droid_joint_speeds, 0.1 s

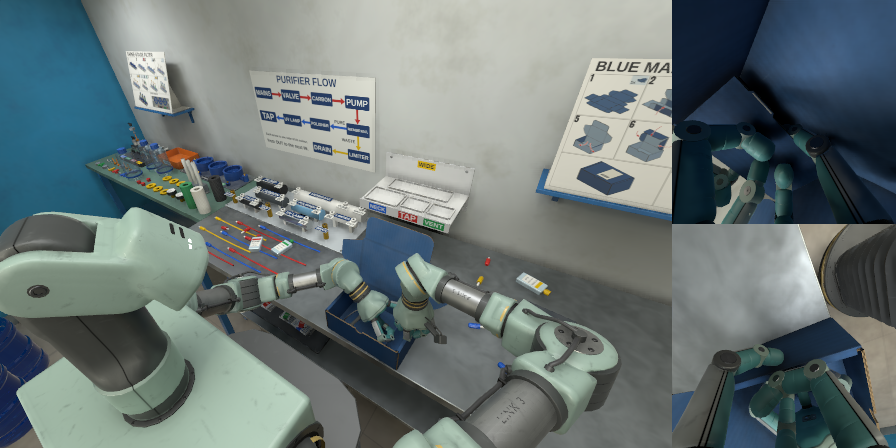R joints 82 29 -97 104 -132 96 105, 481 -104 68, 6 1 -100, -54 84 -3, 27, tips 0 -9 138, -17 -11 95, -27 21 149. L joints 44 19 -57 83 -112 70 99, 491 -71 21, -5 -81 -59, 15 58 -80, 10, tips 0 1 147, 17 -9 109, -17 -10 108. Torso joints 395. Base. Camera 22 -253 784, 63 50 -59, 57 -82 -8

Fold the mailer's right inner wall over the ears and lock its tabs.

[0.00, 0.00, 0.00, 0.01, 0.00, 0.00, 0.00, 0.92, 0.000, -0.016, 0.010, 0.000, 0.000, 0.000, 0.000, 0.000, 0.000, 0.28, 0.16, -0.27, 0.20, -0.33, 0.30, 0.35, 0.90, 0.000, 0.000, 0.000, 0.000, 0.000, 0.000, 0.000, 0.000, 0.000, 0.000, 0.000, 0.000, 0.00]
